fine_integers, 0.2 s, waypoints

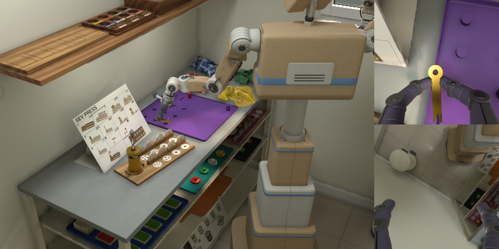R 360 -389 416, 0 0 -100, 0 100 0, 126, tips 0 -74 146, 0 74 147. L 269 675 58, 11 33 -94, 95 -31 0, 7, tips 0 11 145, 0 -12 146. Base. Camera -1753 487 1285, 85 2 -53, 2 -100 0
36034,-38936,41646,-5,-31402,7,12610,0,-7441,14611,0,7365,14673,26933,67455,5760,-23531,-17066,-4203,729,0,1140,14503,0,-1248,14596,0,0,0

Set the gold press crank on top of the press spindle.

36103,-38929,41618,1,-31394,10,12610,0,-7436,14613,0,7360,14675,26985,67462,5777,-23529,-17067,-4189,0,0,-1093,13214,0,2251,12498,13,0,0
